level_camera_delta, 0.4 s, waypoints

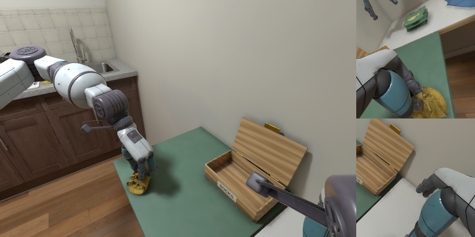R 219 346 146, 0 100 0, 75 0 66, 119, tips 21 -14 152, 30 130 154, 6 130 155. L -138 469 424, 2 100 -1, -80 2 60, 3, tips 21 -38 153, 30 -61 154, 6 -62 154. Camera 1352, -2 51 86, 100 3 0

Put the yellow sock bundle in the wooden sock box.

R500500499 L539423498501510502497t501488497i499508496m500503499
